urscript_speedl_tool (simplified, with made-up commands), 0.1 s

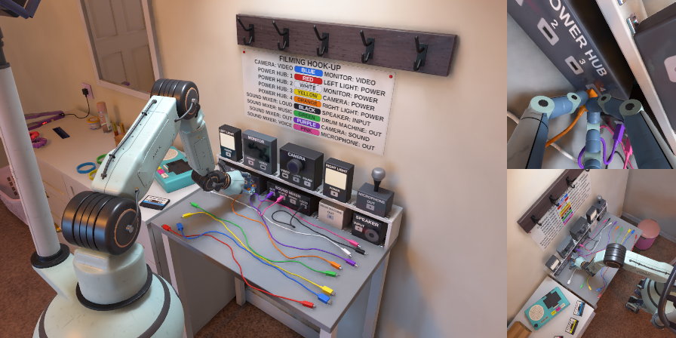R -45 814 1248, 56 56 62, 83 -38 -40, 3, tips 0 -14 145, 0 0 139, -11 9 147. Base. Camera 863, -2 51 86, 100 4 0

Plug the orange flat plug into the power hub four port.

speedl(in_tool([0.000, 0.000, 0.000, 0.00, 0.00, 0.00]), a=5)
rq_move(243)
set_thumb([0.000, 0.000, 0.000])
set_index([0.000, 0.000, 0.000])
set_middle([0.000, 0.000, 0.000])
set_base([0.000, 0.000, 0.00])
